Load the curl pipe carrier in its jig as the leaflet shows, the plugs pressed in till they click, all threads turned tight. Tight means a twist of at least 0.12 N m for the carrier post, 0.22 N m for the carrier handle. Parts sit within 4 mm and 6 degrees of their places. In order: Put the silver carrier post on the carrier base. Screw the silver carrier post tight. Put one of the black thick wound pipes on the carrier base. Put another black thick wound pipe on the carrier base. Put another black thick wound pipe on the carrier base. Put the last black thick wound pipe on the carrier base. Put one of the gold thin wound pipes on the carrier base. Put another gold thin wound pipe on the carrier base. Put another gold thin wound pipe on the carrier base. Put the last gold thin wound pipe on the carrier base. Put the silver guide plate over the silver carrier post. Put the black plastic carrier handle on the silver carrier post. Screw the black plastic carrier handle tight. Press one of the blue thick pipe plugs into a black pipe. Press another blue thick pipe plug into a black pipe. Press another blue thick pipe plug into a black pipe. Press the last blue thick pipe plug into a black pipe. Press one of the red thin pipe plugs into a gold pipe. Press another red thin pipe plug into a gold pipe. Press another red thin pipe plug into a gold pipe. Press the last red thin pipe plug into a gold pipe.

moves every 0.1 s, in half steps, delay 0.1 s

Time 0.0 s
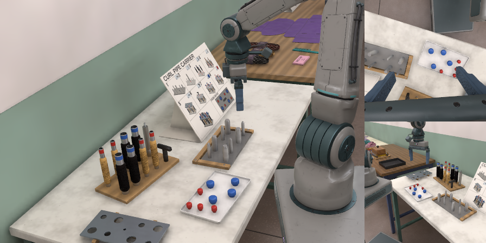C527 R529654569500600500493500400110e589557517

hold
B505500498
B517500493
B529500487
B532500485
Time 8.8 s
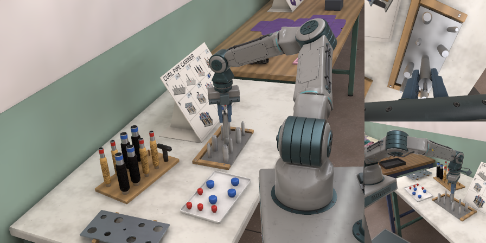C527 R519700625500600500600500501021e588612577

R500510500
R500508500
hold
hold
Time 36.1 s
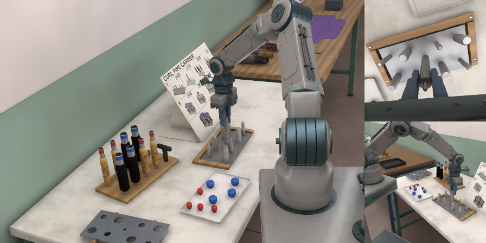C527 R520702625500600500559500581020e568594571

hold
hold
R498498498498512502500e475486493
R498496500498520502500e465480490
R500496500498516504500
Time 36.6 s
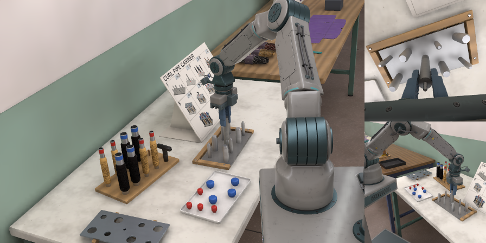C527 R520702625500600500565500576020e564591570

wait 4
R500494502
R500492502
hold
hold
R502490502496504504500
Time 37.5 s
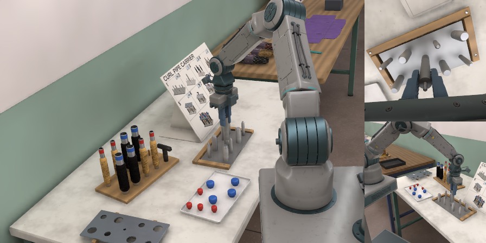C527 R520702625500600500567500574020e564591569

hold
hold
hold
R502490500495504506500
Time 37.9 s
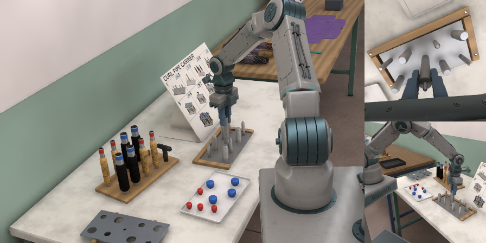C527 R520702625499600499568501573020e564591569

hold
hold
hold
R504490500497502506500
hold
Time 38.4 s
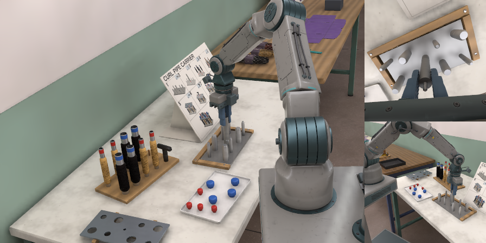C527 R520702625499600499570502572020e564591569

hold
hold
hold
R502490502495502506500e506500499
hold
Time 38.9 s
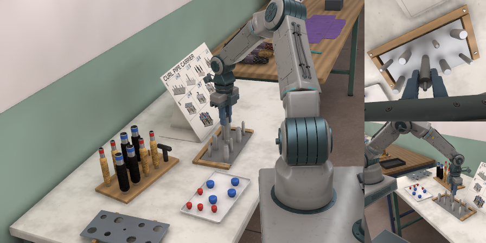C527 R520702626499600499570502571020e564591569

R502490500497502506500
hold
hold
hold
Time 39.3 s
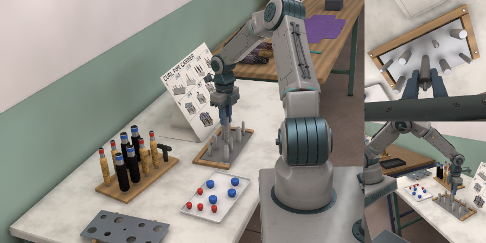C527 R520702626498600498571502571020e564591569

R502490502495502506500
hold
R502490500497502506500
R502492500
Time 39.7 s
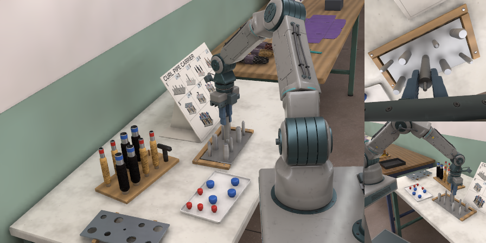C527 R520702626498600498571503570020e564591569

hold
hold
R504490502495504507500
hold
hold
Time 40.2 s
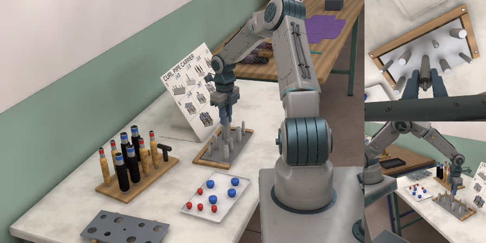C527 R520701626498600497572503569020e564591569

hold
R504490502497502508500
hold
hold
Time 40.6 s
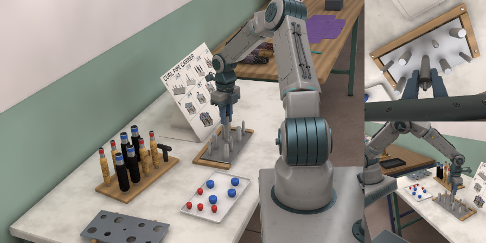C527 R521701626496600497573505568020e565591569

R502492500497502506500
hold
hold
R502492502495502507500
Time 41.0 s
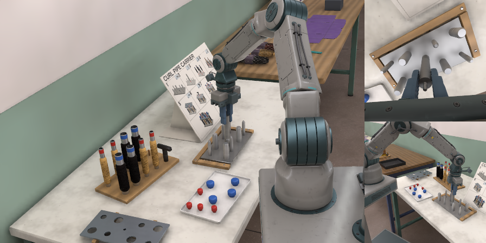C527 R521701626496600497573505568020e565591569

hold
hold
R502494502497502506500
hold
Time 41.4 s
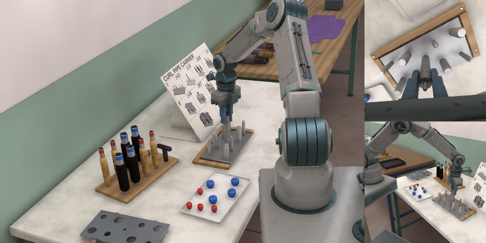C527 R521701626496600497574505567020e565591569

hold
R504492502497502508500
hold
R504492502495502507500
hold
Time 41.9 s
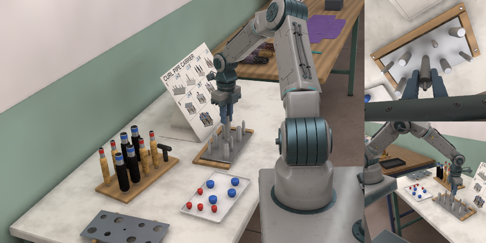C527 R521701626496600497574505567020e565591569

hold
hold
R504492502497504508500
hold
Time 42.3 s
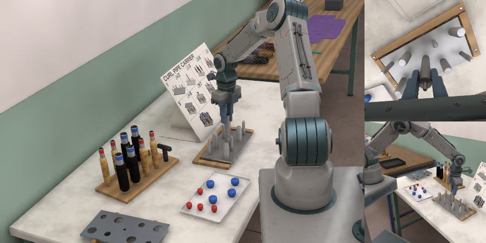C527 R521701626495600496575506566020e565591569

hold
hold
R506492503495504509500
hold
hold
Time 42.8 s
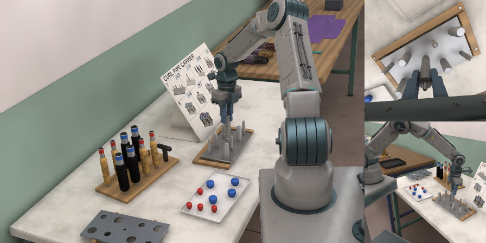C527 R521700626493600496576508564021e567591569

hold
R502496500498498504500
R502498500500494502500
R500498500500490502500
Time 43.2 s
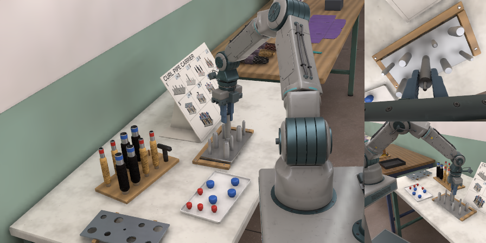C527 R521700626494600496576507565021e566591569

R500498500500490502500
R500498498500490500500
R500498498500488500500
R500496498500488500500
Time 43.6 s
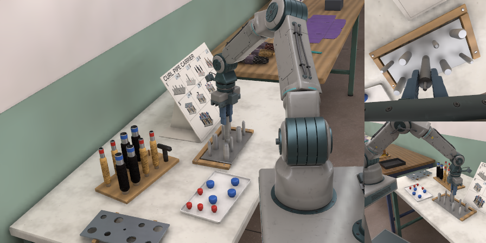C527 R520701626497600498571504570021e564591569

R500496500500490500500
R500496500500492498500
R500494500500492498500
R500496500500494498500
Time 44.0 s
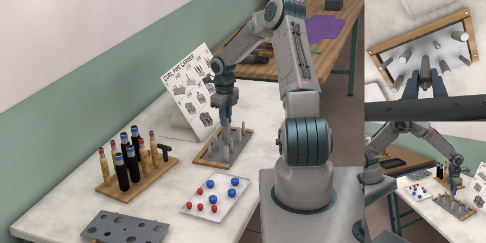C527 R520702625499600500565501576020e563590569

R498496500500494498500
hold
R498498500500496498500
hold
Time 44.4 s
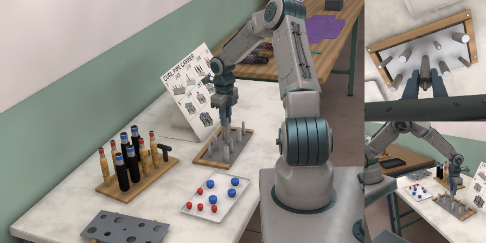C527 R520702625499600500563500578020e563591569

hold
R500500500500500500500
hold
hold
hold
R500500500
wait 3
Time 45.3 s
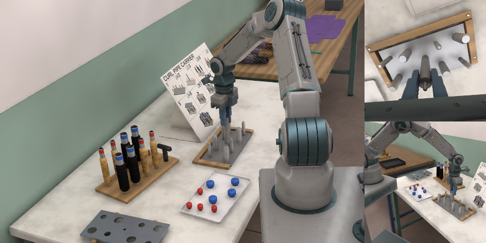C527 R520702625499600500562500578020e564591569

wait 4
R500500500500500500511
hold
R500500500500494500500
R500500498500456498500e529516509
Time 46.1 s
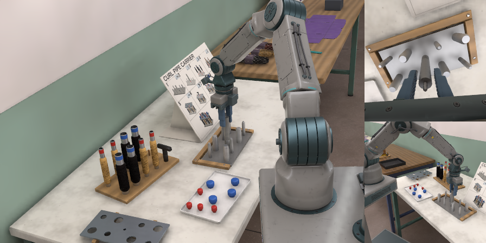C527 R520702625499600500561500579031e564591569

R498498498500410498500e560536521
R500498498498386500500e572550524
R500498500500380500500e562548519
R500500500500380500500
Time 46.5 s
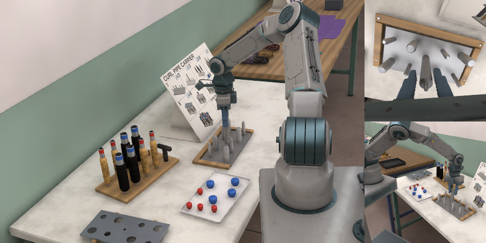C527 R520702625500600500489500599031e577600573

R500500500500380500500
R500500500498380500500
R500500500498382500500
R500500500500382502500
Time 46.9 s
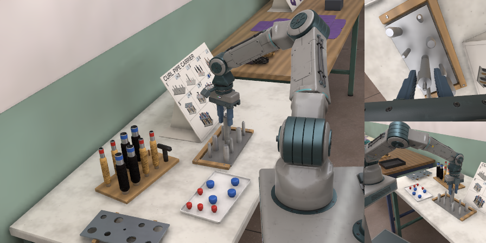C527 R520702625500600500416500554031e583606576

R502500500500386502500e519522506
R500500500500424500500
R500500500500470498500
hold
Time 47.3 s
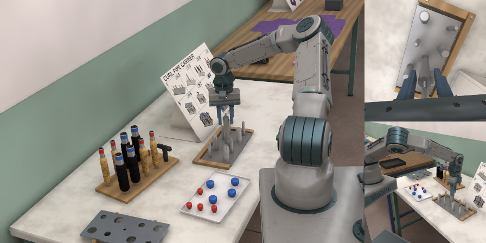C527 R520702625500600500400500501031e586609576

hold
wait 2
R498502500
R498504498
hold
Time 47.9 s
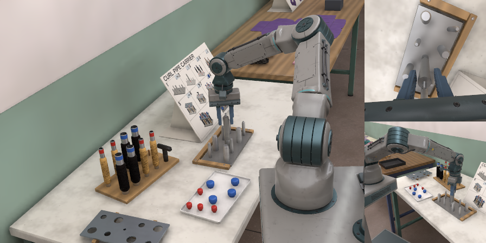C527 R520702625500600500400500501031e585609576

hold
hold
R500500500500500500469
hold
hold
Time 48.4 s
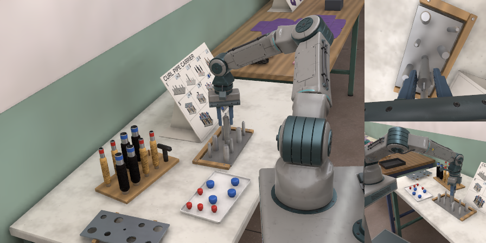C527 R520703625500600500400500501020e585609576

hold
R498500500500510502500
R498500500500534502500
R498500500500554500500
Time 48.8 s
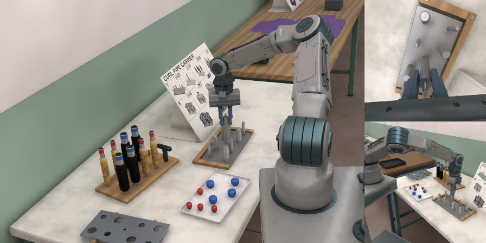C527 R520703625500600500401500512021e585609576

R498500500500560500500
R498500500500562500500
R498500500500562500500
R498500500500558500500
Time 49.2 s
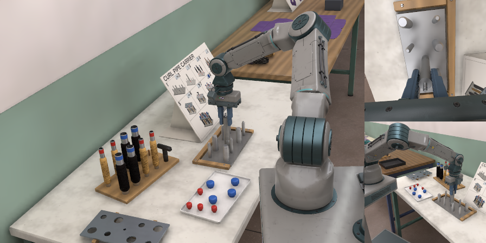C527 R520703625500600500416500555021e582605575

R498500500500544500500
R498498500500528500500
hold
hold
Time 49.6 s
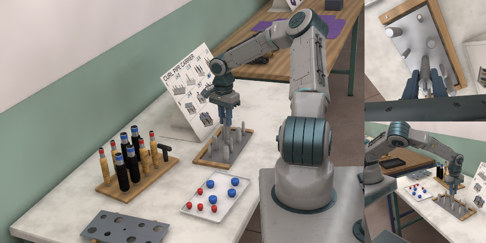C527 R520703625500600500430500572021e581604575

R498498500500502500512
hold
R498498500500500500500
hold
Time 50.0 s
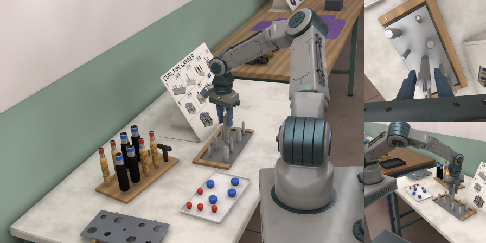C527 R519702625500600500431500572033e580603575

hold
R500488500500498500500
R500470498500494500500
R498438498500486500500
R494412497500480500509
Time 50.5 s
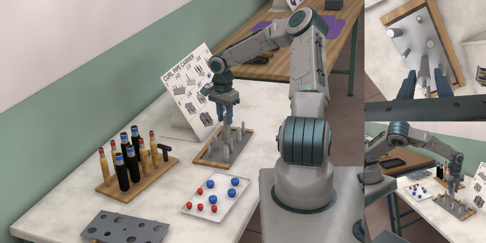C527 R519699625500600500429500571033e581602574

R470408495500474500500
R443424487500468500500
R412456480500466500500
R388484475500468500500
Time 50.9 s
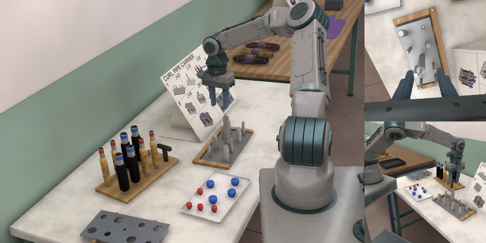C527 R511680623500600500416500554042e576595571

R376498472500470500500
R374500471500472500500
R376500472500472500500
R378500472500472500500
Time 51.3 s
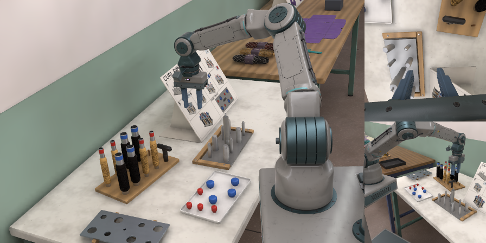C527 R485679617500600500406500533042e557600575

R376502472500472500500
R376500472500472500500
R382500472500472500500
R388502475500474502500
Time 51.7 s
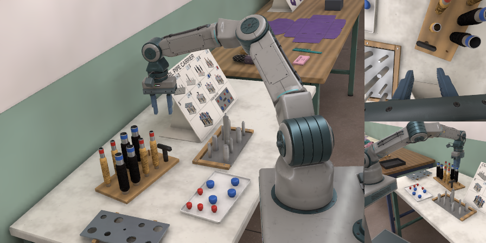C527 R458679610501600500401501513042e535608575

R406502479500478502500
R425502483502484500500
R455502489502490500500
R478502495500494500500
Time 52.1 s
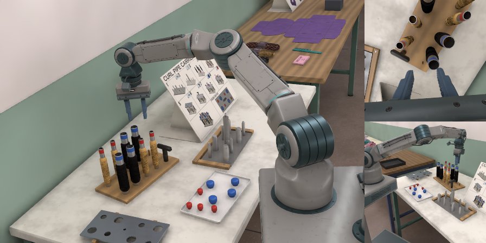C527 R439680606500600500400500498042e520614572

R494500499500496500500
hold
hold
hold
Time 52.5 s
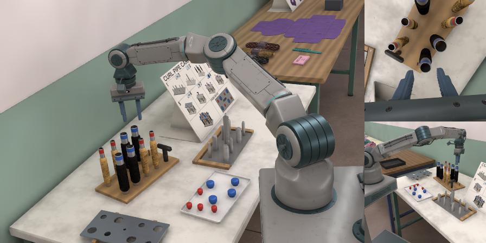C527 R438680606500600500400500495042e519615572

R502516502
R502534502
R500548502
R500552500
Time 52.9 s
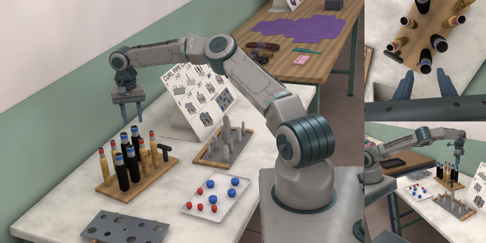C527 R438685606500600500400500496042e519617573

R500542498
R500526500
R500512500
R500506500
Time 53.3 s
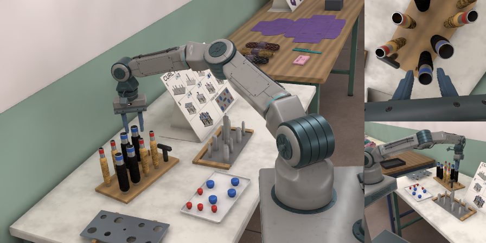C527 R438692606500600500400500496042e519620574

hold
hold
R500498500500500500480
hold
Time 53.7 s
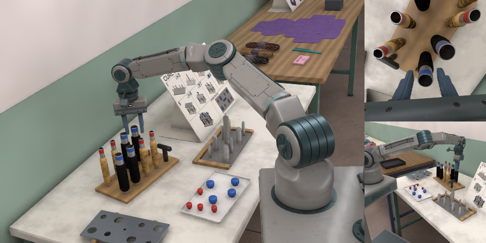C527 R438693606500600500400500496042e519620574

hold
R500500500500500500497
hold
hold
R500484500
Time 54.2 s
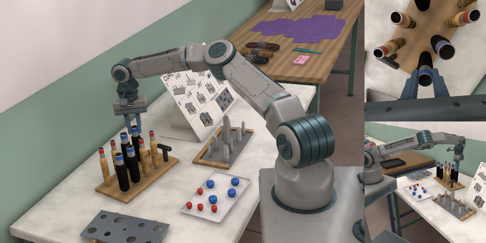C527 R438693606500600500400500496024e519620574

R500462500
R502426500
R510400501
R530386505
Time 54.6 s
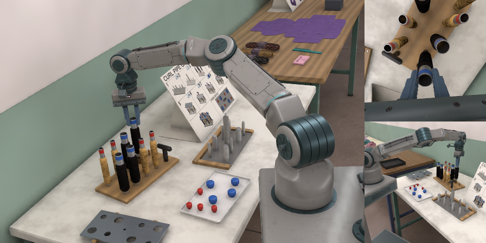C527 R438682606500600500400500495024e519617573

R557392515
R590424522
R615456529
R627472533
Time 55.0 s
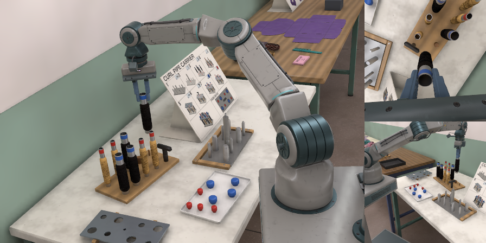C527 R456662611500600500400500496024e536602573

R629476533
R627476533
R627476533500500500500
R627476533
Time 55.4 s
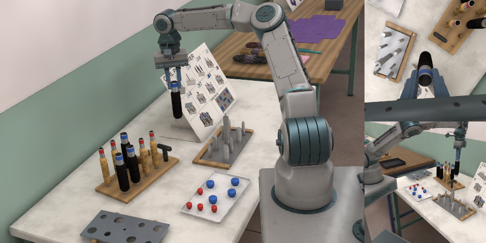C527 R480657617500600500400500496024e554596573

R629476531
R627476531
R627478533
R625488533
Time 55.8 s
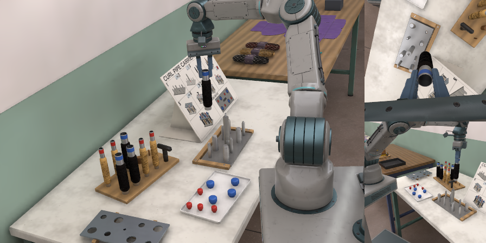C527 R511652625500600500400500496024e578590567

R617508530
R586552522e559526499
R549594514
R521602508
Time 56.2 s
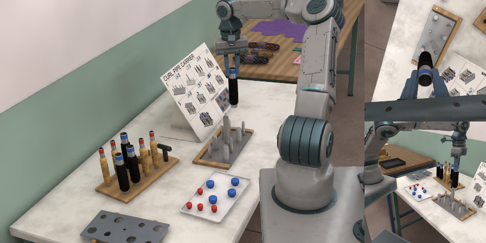C527 R530662630500600500400500496024e591595566

R508584503
R502556498
R500534500
hold
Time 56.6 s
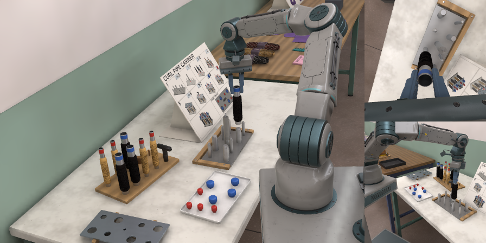C527 R531676631500600500400500496024e592600569

R500504500
hold
hold
R500514500
R500530500
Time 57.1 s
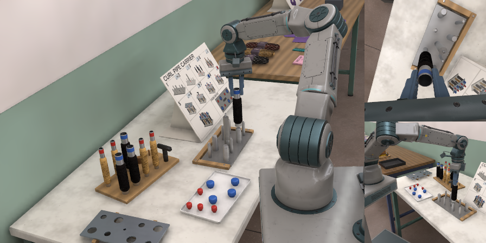C527 R531676631500600500400500496024e593601569

R500546500
R498554500
R500558498
R500552500
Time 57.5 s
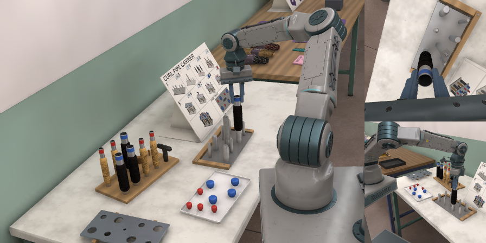C527 R531687631500600500400500496024e593605572

R500538500
R500524500
R500512498
R500504498
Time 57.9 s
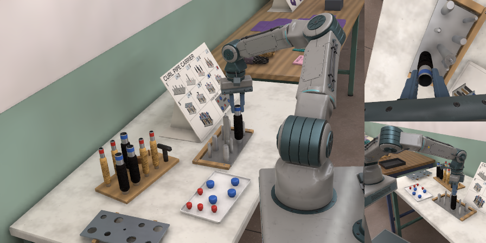C527 R531694631500600500400500495024e593608573

R500502500
hold
hold
R500502500500500500513
hold
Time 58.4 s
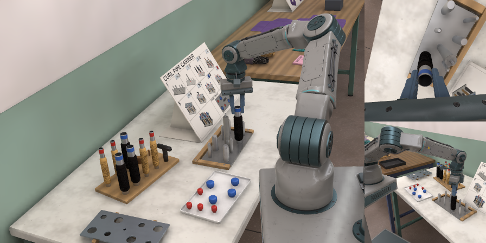C527 R531695631500600500400500495024e593608573

hold
hold
R500490498
R500474500
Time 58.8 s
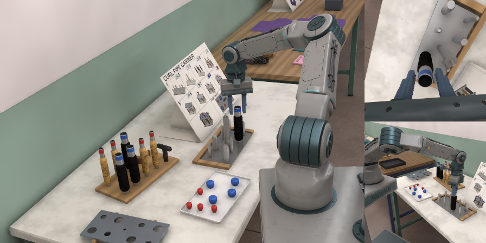C527 R531695631500600500400500495037e593608573

R498446498
R493412495
R470402480500498500505
R438416461500494500500
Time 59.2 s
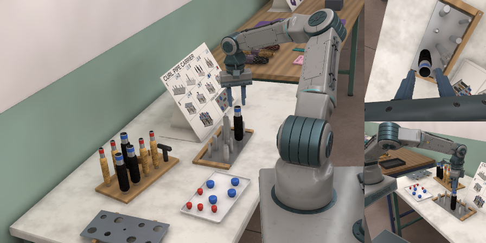C527 R530681630500600500400500496039e591600569

R412450446500490500500
R395484435500488500500
R387506431498486500500e444496514
R383512428498488500500e438502517
